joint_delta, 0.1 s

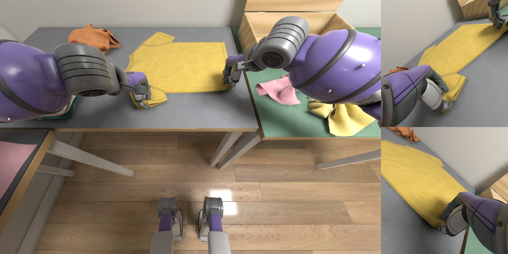R joints 98 51 -66 115 -131 72 -134, 556 -144 16, 0 0 -100, 96 27 0, 11, tips 15 33 125, 21 60 126, 4 60 125, -12 60 122. L joints 112 60 -87 134 44 -77 74, 477 155 16, 0 0 -100, -100 8 0, 22, tips 15 -26 125, 21 -64 125, 4 -64 125, -12 -63 122. Torso joints 279. Base. Head 0 62. Camera 188 0 361, 47 0 -88, 0 -100 0

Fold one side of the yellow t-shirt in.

R501493498489500499497490t500505500i500493500m500495500r500494500 L498496499491497504496490t500494500i500505500m500505500r500505500 B500500500
